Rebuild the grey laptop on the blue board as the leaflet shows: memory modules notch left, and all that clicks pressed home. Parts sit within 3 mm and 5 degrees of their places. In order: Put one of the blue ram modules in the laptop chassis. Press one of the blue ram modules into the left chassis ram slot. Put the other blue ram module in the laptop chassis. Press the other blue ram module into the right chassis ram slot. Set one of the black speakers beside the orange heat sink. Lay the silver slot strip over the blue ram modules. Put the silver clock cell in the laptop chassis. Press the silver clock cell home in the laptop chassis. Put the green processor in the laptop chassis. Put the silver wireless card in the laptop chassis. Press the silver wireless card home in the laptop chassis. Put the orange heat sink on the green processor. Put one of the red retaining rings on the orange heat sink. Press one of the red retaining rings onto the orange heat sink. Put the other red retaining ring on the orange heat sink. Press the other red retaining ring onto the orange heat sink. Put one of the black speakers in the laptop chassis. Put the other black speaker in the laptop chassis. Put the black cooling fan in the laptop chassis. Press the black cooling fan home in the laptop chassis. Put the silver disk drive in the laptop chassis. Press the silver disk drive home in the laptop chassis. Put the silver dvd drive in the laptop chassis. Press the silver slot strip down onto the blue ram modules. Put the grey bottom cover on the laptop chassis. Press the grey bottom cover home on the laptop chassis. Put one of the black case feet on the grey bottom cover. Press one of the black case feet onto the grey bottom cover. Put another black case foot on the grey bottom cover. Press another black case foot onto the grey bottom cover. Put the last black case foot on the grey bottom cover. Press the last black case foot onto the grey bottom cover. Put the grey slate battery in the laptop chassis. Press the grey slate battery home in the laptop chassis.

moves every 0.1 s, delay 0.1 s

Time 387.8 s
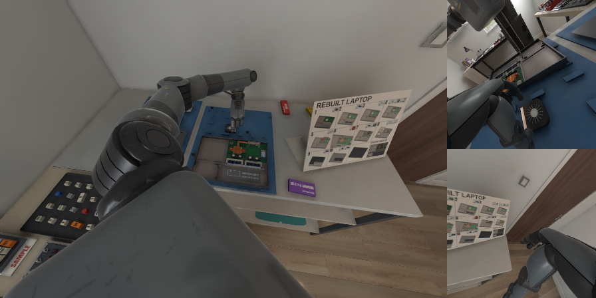C555 R634558276500600500573500568096t517487622i529606623m506607625r482607621e610546178 L508643387500600500494500600039t517491616i527416618m506456575r487460567e459569347 E548555

L500508500
L500508500
L500507500
hold
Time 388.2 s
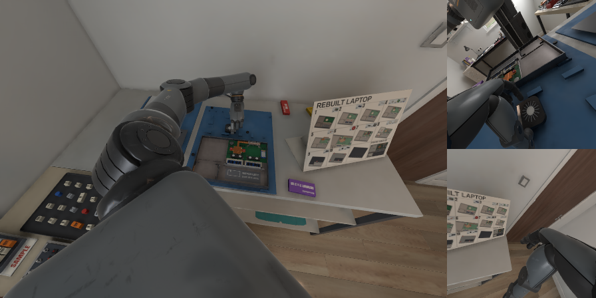C555 R634558276500600500573500568096t517487622i529606623m506607625r482607621e610546178 L508647387500600499493501600039t517491616i527416618m506456575r487460567e461570346 E548555

L500501500t500498496i500502496
L500502500t501495493i500504493
L500502500i500504493
L500502500t500498500i500501501
